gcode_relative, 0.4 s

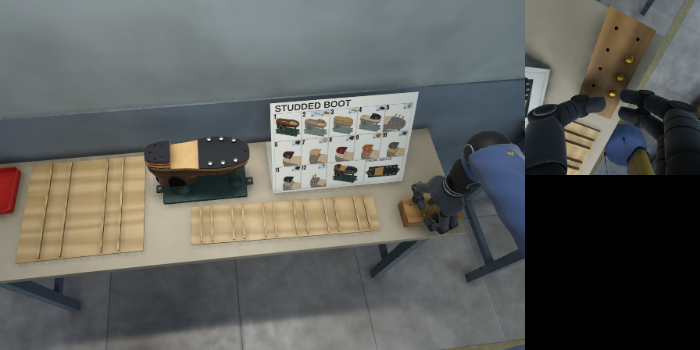R 558 -864 844, 0 0 -100, -94 -34 0, 19, tips 0 -22 158, 15 20 160, -15 20 161. Base. Camera 197 -319 1898, 45 -7 -89, -12 -99 2

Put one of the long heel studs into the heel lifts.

G91 G1 X0.2 Y1.8 Z-12.4 A0.0 B0.0 C0.0 S19.3
